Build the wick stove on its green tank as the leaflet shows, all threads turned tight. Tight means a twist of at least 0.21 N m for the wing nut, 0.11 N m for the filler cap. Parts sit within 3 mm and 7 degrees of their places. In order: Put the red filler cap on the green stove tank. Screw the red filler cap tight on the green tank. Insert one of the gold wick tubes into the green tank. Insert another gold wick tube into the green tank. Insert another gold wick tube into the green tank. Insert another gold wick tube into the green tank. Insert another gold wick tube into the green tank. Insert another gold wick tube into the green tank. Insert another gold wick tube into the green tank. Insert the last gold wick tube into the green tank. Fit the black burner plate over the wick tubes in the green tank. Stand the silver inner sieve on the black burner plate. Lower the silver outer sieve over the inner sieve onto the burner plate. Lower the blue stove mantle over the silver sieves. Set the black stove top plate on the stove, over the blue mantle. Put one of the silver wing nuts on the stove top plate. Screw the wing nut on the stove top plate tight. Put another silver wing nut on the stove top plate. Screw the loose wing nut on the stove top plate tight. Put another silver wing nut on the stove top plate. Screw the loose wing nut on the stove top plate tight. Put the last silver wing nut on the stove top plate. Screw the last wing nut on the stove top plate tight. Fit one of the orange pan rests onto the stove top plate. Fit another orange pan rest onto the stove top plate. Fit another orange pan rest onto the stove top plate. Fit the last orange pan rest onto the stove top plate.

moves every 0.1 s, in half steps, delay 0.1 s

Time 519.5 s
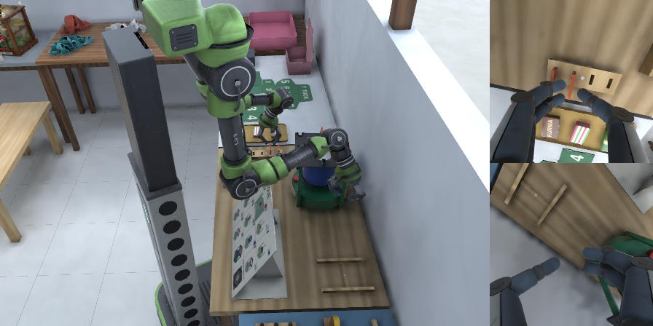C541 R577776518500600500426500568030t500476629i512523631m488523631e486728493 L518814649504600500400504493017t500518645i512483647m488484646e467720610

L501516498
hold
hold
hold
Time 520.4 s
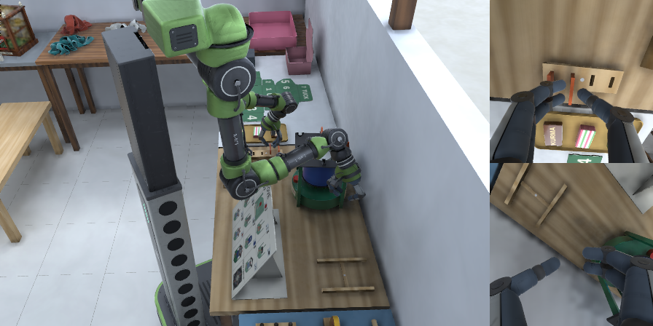C541 R577776518500600500426500568030t500476629i512523631m488523631e486728493 L518817649500600500400500498017t500518645i512483647m488484646e471718612

L496536495t500496501m500504501
L499532497t500495500i500506500
L498522499t500494500i500506500m500506500
Lt500494500i500506500m500506500
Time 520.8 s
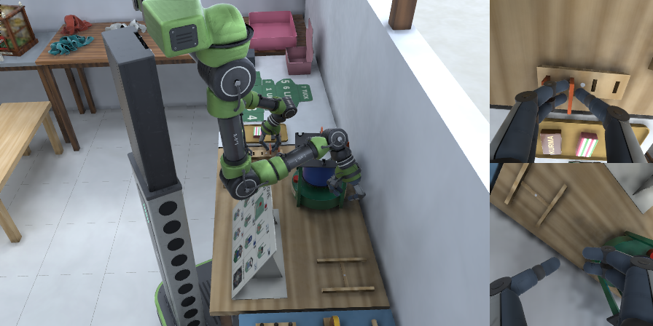C541 R577776518500600500426500568030t500476629i512523631m488523631e486728493 L518823648499600500400499498007t500513646i512489647m488488647e476715614

Lt500494500i500506500m500506500
Lt500498499i500502499m500502499
Lt500494497i500504498m500504498
L498496499t500490495i500507496m500507496
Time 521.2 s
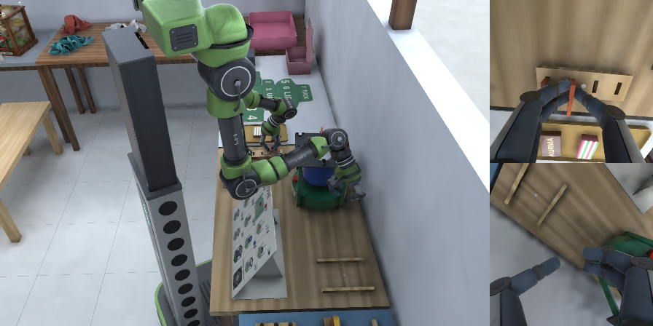C541 R577776518500600500426500568030t500476629i512523631m488523631e486728493 L518823648499600500400499498003t500511646i512491647m488490647e476715614

L498484499t500488494i500509496m500509496
L498472499
L497466498i500510496
L497468498
